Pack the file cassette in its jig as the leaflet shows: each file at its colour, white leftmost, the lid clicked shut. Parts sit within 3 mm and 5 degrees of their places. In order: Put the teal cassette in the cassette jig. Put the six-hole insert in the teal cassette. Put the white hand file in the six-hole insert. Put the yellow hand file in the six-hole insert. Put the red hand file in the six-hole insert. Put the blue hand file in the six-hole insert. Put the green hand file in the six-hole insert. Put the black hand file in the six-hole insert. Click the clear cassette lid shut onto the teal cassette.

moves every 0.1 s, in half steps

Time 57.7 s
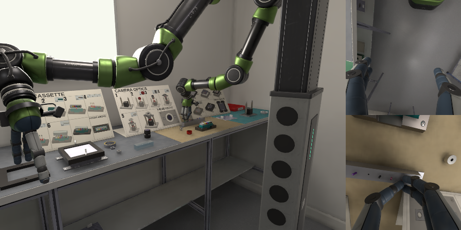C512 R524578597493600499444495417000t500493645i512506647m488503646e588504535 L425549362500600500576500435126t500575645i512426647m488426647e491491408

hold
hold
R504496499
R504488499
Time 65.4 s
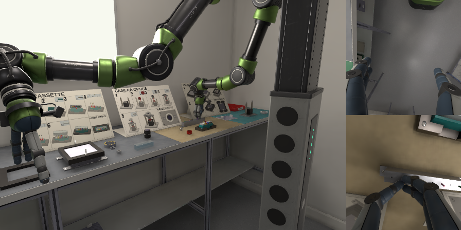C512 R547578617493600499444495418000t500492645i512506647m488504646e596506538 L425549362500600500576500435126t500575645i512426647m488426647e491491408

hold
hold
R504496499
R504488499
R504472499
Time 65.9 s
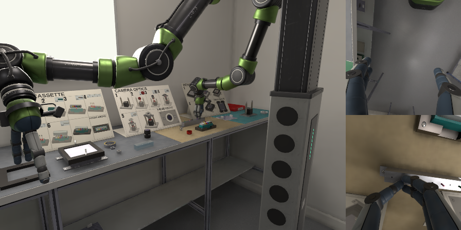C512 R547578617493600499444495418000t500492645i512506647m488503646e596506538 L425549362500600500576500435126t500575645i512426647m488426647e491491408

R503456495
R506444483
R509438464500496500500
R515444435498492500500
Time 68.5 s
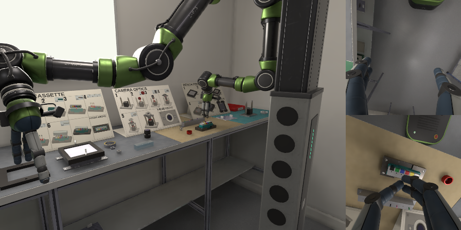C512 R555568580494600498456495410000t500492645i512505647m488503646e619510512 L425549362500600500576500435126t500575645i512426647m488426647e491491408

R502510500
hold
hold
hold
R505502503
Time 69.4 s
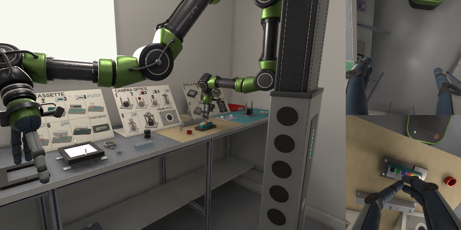C512 R555571580494600498456495410000t500492645i512505647m488503646e619510512 L425549362500600500576500435126t500575645i512426647m488426647e491491408

R502522502t500501500i500496498
R502522500i500499499m500499500
R502518502t500499500i500501500m500501500
Rt500498499i500502500m500503500
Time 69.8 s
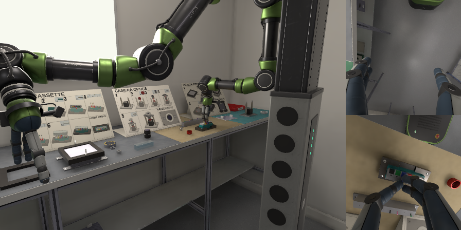C512 R555574580494600498456495410000t500491646i512506647m488503646e619510513 L425549362500600500576500435126t500575645i512426647m488426647e491491408

Rt500497500i500503500m500504500
R502502500t500496500i500504500m500505500
Rt500494500i500508499m500508500
Rt500496500i500506499
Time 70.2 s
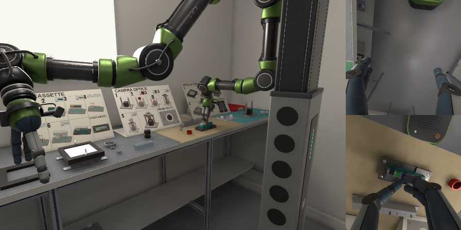C512 R555575580494600498456495410006t500487645i512510647m488509646e618510513 L425549362500600500576500435126t500575645i512426647m488426647e491491408

Ri500504500m500505501
hold
hold
hold
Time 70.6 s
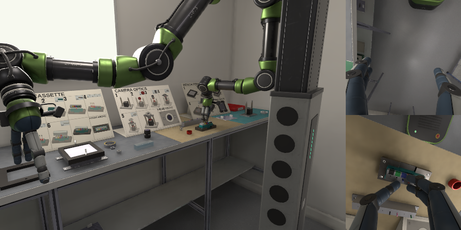C512 R555575580494600498456495410012t500485645i512514647m488513647e618510513 L425549362500600500576500435126t500575645i512426647m488426647e491491408

hold
hold
hold
hold
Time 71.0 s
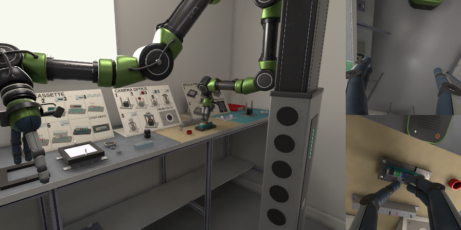C512 R555575580494600498456495410012t500485645i512514647m488513647e618510513 L425549362500600500576500435126t500575645i512426647m488426647e491491408

hold
hold
hold
R502492502
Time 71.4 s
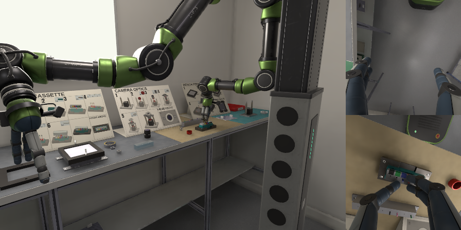C512 R555575580494600498456495410012t500485645i512514647m488513647e618510513 L425549362500600500576500435126t500575645i512426647m488426647e491491408

R496486503500502500500
R475478511500504500500
R452478519500506500500
R420482533500510500500
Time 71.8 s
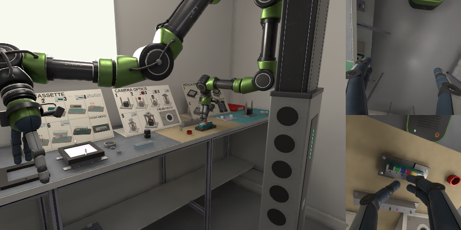C512 R552573581494600498454495411012t500485645i512514647m488513647e616510515 L425549362500600500576500435126t500575645i512426647m488426647e491491408

R395490543500512500500
R378496549500514500500
R374502550500516500500
R385512544500514502500
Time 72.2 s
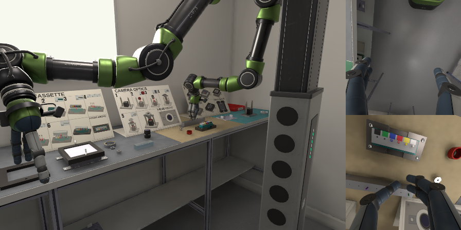C512 R536572588494600498449496414012t500485645i512514647m488513647e599508526 L425549362500600500576500435126t500575645i512426647m488426647e491491408

R408520535500512502500
R441528522
R467530513
R487526506
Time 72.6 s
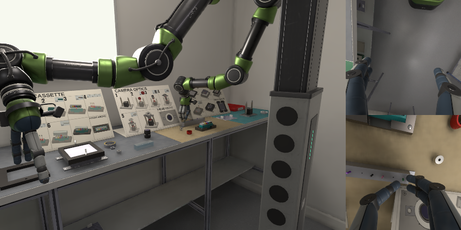C512 R521576593493600499444495418012t500485645i512514647m488513647e587504534 L425549362500600500576500435126t500575645i512426647m488426647e491491408

R496520503
R500512502
hold
hold
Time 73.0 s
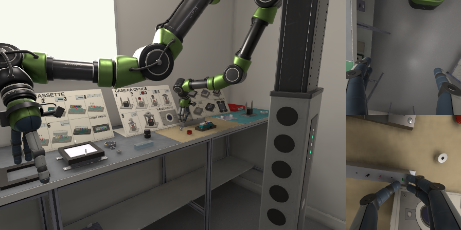C512 R520578594493600499444495418012t500485645i512514647m488513647e585504534 L425549362500600500576500435126t500575645i512426647m488426647e491491408

hold
Rt500503501i500495500m500496500
Rm500495500
Rt500504501i500494500m500495500
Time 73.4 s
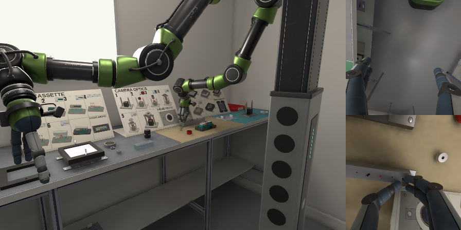C512 R520578594493600499444496418006t500488646i512511647m488510647e585504534 L425549362500600500576500435126t500575645i512426647m488426647e491491408

Rt500505500i500494500m500494500
Rt500505500i500494500m500495500
Ri500498500m500498500
Rt500503499i500497499m500498499
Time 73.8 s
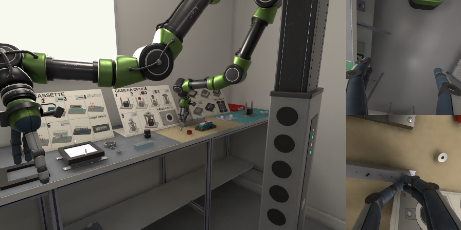C512 R520578594493600499444496418000t500492646i512506647m488506647e585504534 L425549362500600500576500435126t500575645i512426647m488426647e491491408

hold
Rt500504499i500496499m500497499
Rt500503499i500496499
hold
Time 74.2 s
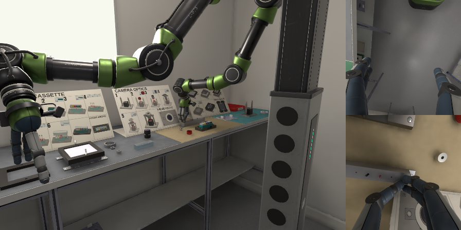C512 R520578594493600499444495418000t500493645i512506647m488504646e585504534 L425549362500600500576500435126t500575645i512426647m488426647e491491408

hold
R506496499
R506486499
R506470499
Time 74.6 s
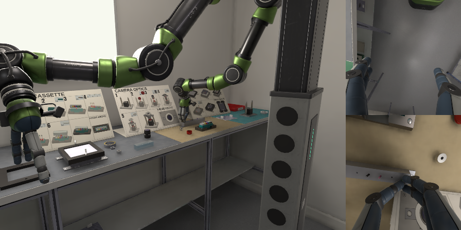C512 R520578594493600499444495418000t500493645i512506647m488504646e586504534 L425549362500600500576500435126t500575645i512426647m488426647e491491408

R506454499
R520444495
R539438489500496500500
R572444480500494500500
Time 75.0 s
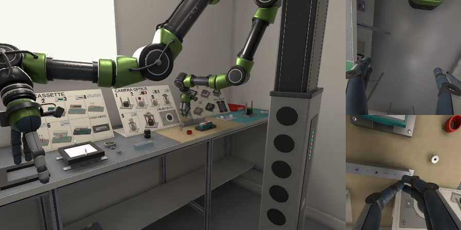C512 R523569593493600499444495417000t500493645i512506647m488504646e589505532 L425549362500600500576500435126t500575645i512426647m488426647e491491408

R599454472500490500500
R622470465498488498500
R634486461498486498500
R632498461500486498500
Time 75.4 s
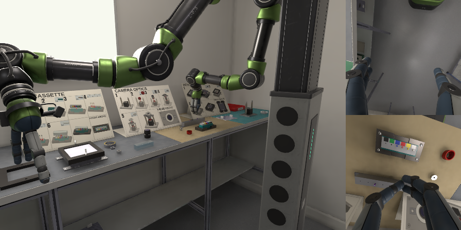C512 R542564587493600498450495414000t500493645i512506647m488504646e604509523 L425549362500600500576500435126t500575645i512426647m488426647e491491408

R622506463500486500500
R595508471500490500500
R566510481500492500500
R537508491
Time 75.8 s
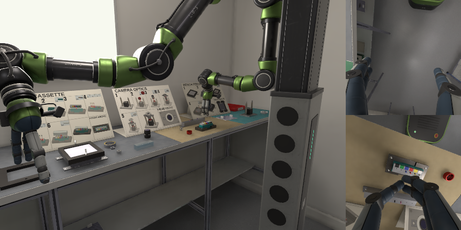C512 R556565583493600498455495411000t500493645i512506647m488504646e617510513 L425549362500600500576500435126t500575645i512426647m488426647e491491408

hold
hold
R504500499
hold
hold
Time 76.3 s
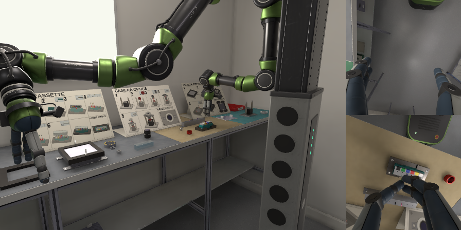C512 R557566583494600498456495411000t500493645i512506647m488504646e619510512 L425549362500600500576500435126t500575645i512426647m488426647e491491408

hold
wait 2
R502504498
R501510496
R501514494
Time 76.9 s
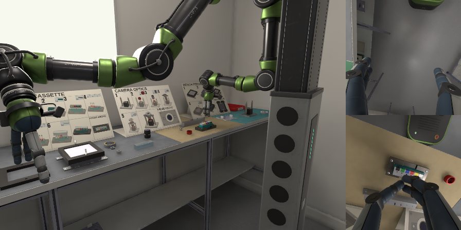C512 R557567582494600498456495411000t500493645i512506647m488504646e619510512 L425549362500600500576500435126t500575645i512426647m488426647e491491408

R501516496
R502516498
R502514500
R502510502
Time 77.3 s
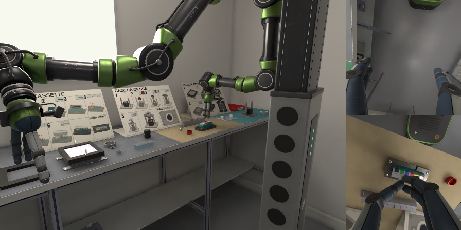C512 R557569582494600498456495411000t500493645i512506647m488504646e619510512 L425549362500600500576500435126t500575645i512426647m488426647e491491408

hold
hold
R504500499
hold
hold
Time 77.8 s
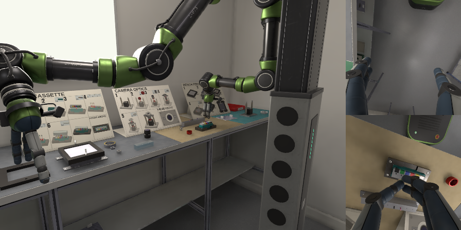C512 R557570582494600498456495411000t500493645i512506647m488504646e619510512 L425549362500600500576500435126t500575645i512426647m488426647e491491408

hold
R504502501
R505506503
R505510503
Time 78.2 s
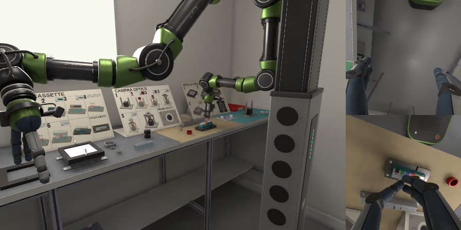C512 R557570582494600498456495411000t500493645i512506647m488504646e619510512 L425549362500600500576500435126t500575645i512426647m488426647e491491408

R505512503
R504518501
R504522501t500501499
R502522502t500501500i500499500m500499500
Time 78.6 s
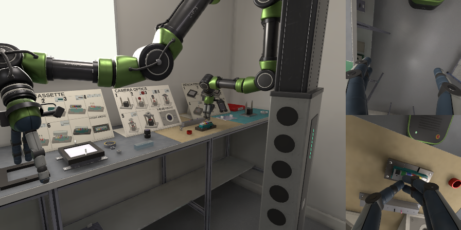C512 R558573582494600498455495411000t500493645i512506647m488504646e619510512 L425549362500600500576500435126t500575645i512426647m488426647e491491408

R502518502t500499500i500501500m500501500
Rt500498500i500502500m500503500
R504506499t500497500i500504500m500504500
Rt500496500i500505500m500505500
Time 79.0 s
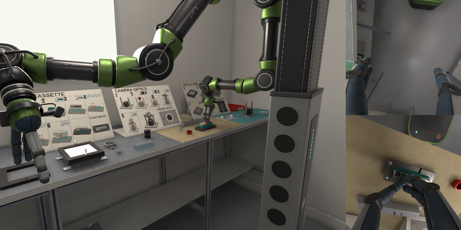C512 R558575582494600498455495411000t500491645i512508647m488505646e619510512 L425549362500600500576500435126t500575645i512426647m488426647e491491408

Rt500494500i500507499m500508500
Ri500505499
hold
Ri500501500
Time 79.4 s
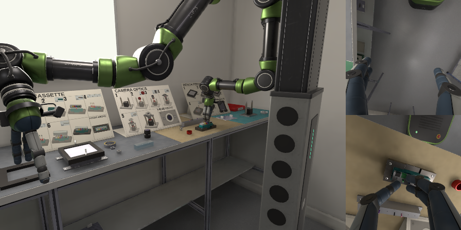C512 R558575582494600498455495411011t500485645i512514646m488512646e619510512 L425549362500600500576500435126t500575645i512426647m488426647e491491408

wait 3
R500492502
R497486505
R484480518500504500500
R468478533500506500500
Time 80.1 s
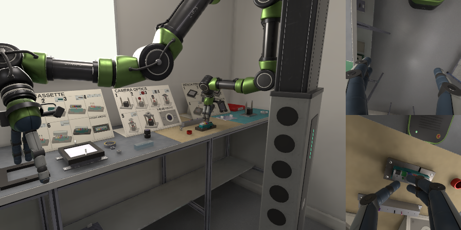C512 R557574583493600498455495411012t500485645i512514646m488514646e618510513 L425549362500600500576500435126t500575645i512426647m488426647e491491408

R445482556500510500500
R428490575500512500500
R415498586500516500500
R411506589500516500500
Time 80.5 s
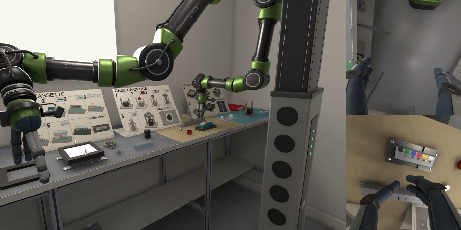C512 R546572593494600498450495414012t500485645i512514646m488514646e606510523 L425549362500600500576500435126t500575645i512426647m488426647e491491408

R422514577500514500500
R440520561500510502500
R463526539
R483528521502504502500
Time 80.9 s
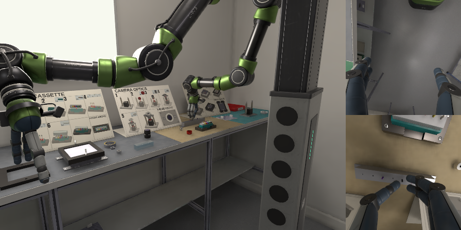C512 R535575604493600498444495417012t500485645i512514646m488514646e594506534 L425549362500600500576500435126t500575645i512426647m488426647e491491408

R495526509
R500520502
hold
hold
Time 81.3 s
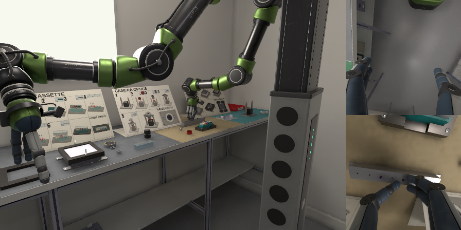C512 R534578605493600499443495418012t500485645i512514646m488514646e592505536 L425549362500600500576500435126t500575645i512426647m488426647e491491408

hold
Rt500504500i500496500m500497500
Ri500495500m500496500
Rt500504500i500495500
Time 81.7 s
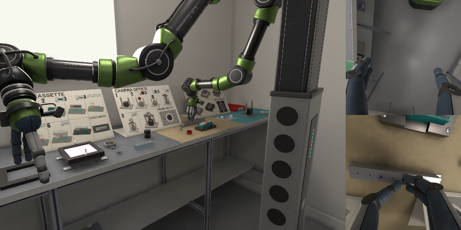C512 R534578605493600500443496418007t500488645i512512647m488512646e592505536 L425549362500600500576500435126t500575645i512426647m488426647e491491408

R502502500t500504500i500495500m500496500
Rt500504500i500495500m500496500
Rt500504500i500495500m500496500
Rt500504500m500496500
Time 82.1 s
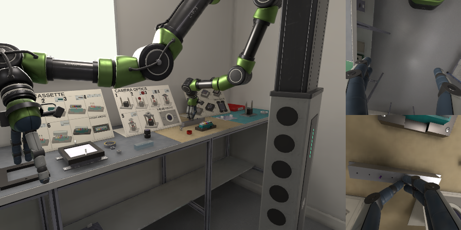C512 R534578605493600499443496418000t500492645i512507647m488507646e592505536 L425549362500600500576500435126t500575645i512426647m488426647e491491408

Rt500501499i500498499m500499499
Rt500501499
Rt500503499i500496499m500499500
hold
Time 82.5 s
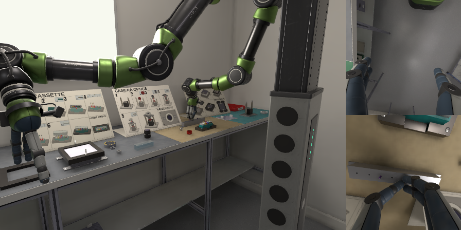C512 R534578605493600499443495418000t500493645i512507647m488506646e592505536 L425549362500600500576500435126t500575645i512426647m488426647e491491408

hold
hold
hold
R504496499
R504488499
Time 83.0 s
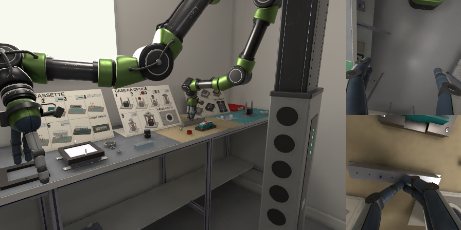C512 R534578605493600499443495418000t500493645i512506647m488505646e592505536 L425549362500600500576500435126t500575645i512426647m488426647e491491408

R504474499
R504460497
R513448492500498500500
R524442483500496500500
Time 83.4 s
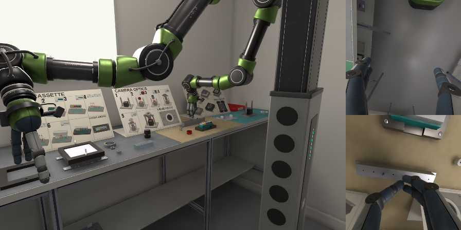C512 R534573605493600499443495418000t500493645i512506647m488505646e593506535 L425549362500600500576500435126t500575645i512426647m488426647e491491408

R546444467500494500500
R566452450498490500500
R586466436498488500500
R597480426498486500500
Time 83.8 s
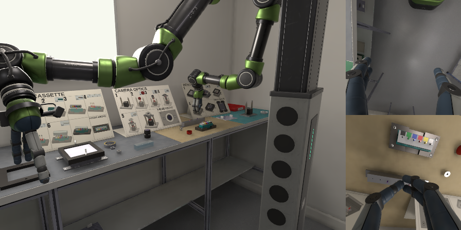C512 R545565597493600499448495415000t500493645i512506647m488505646e602509527 L425549362500600500576500435126t500575645i512426647m488426647e491491408

R599494426500486500500
R589504431500486500500
R570508448500488500500
R550510465
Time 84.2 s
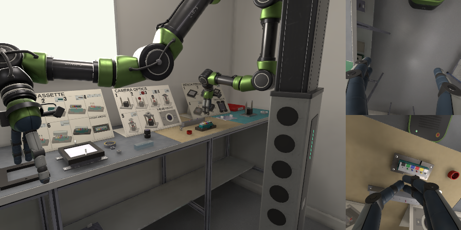C512 R558565586493600498455495411000t500493645i512506647m488505646e616510514 L425549361500600500576500435126t500575645i512426647m488426647e491491408

R528508482
L502498502
hold
hold
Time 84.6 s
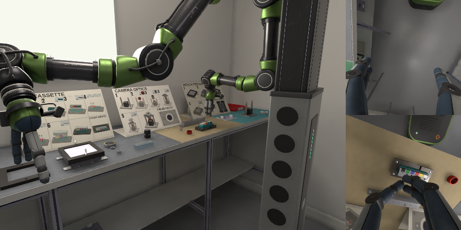C512 R560566585493600498455495411000t500493645i512506647m488505646e619510511 L425549362500600500576500435126t500575645i512426647m488426647e491491409

hold
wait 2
Ri500495498
hold
hold
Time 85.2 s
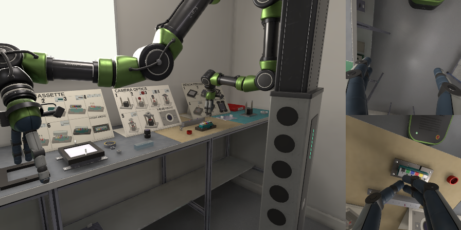C512 R560566585493600498455495411000t500493645i512506647m488505646e619510511 L425549362500600500576500435126t500575645i512426647m488426647e491491409

R502504498
R502510498
R502514498
R504516497
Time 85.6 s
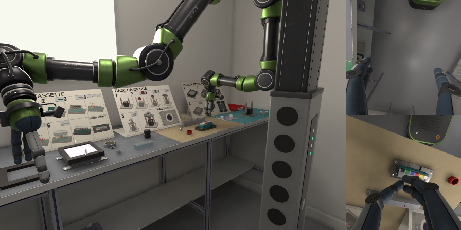C512 R560567585493600498455495411000t500493645i512506647m488505646e619510511 L425549362500600500576500435126t500575645i512426647m488426647e491491409

R504516499
R504514499
R502510500
hold
